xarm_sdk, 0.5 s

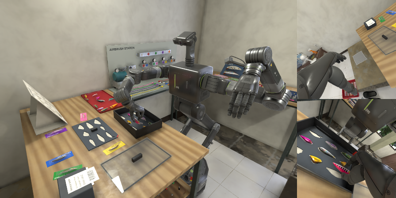R 492 -18 87, 3 0 -100, -100 7 -3, 7, tips 15 31 124, 15 61 126, 7 45 63, -10 43 56, -22 41 51. L 351 491 330, 0 0 -100, -98 -17 0, 96, tips 15 12 123, 21 -106 124, 4 -106 125, -13 -107 122, -28 -104 102. Base. Camera 986 715 625, -58 -71 -41, -78 63 0
right.set_servo_cartesian([491.6, -17.6, 86.9, -178.1, -0.1, -93.8])
right.set_gripper_position(62)
right.move_thumb(15.1, 30.8, 124.2)
right.move_index(15.4, 60.9, 125.7)
right.move_middle(6.6, 44.7, 62.7)
right.move_ring(-10.1, 43.0, 55.7)
right.move_little(-21.7, 41.3, 51.0)
left.set_servo_cartesian([351.3, 491.5, 329.6, -179.9, -0.1, -80.0])
left.set_gripper_position(850)
left.move_thumb(15.1, 12.0, 123.1)
left.move_index(21.1, -105.7, 124.2)
left.move_middle(4.0, -106.2, 125.3)
left.move_ring(-12.5, -106.9, 121.6)
left.move_little(-28.1, -104.4, 102.2)
base.move(0.0, 0.0, 0.0)

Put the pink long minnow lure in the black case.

right.set_servo_cartesian([494.7, -17.4, 58.0, -176.3, 0.0, -93.8])
right.set_gripper_position(0)
right.move_thumb(15.9, 39.3, 122.2)
right.move_index(16.5, 52.9, 123.4)
right.move_middle(6.5, 44.2, 63.0)
right.move_ring(-10.4, 42.4, 55.8)
right.move_little(-21.3, 41.3, 51.0)
left.set_servo_cartesian([351.3, 491.5, 329.5, -179.9, -0.1, -80.0])
base.move(0.0, -0.2, 0.0)
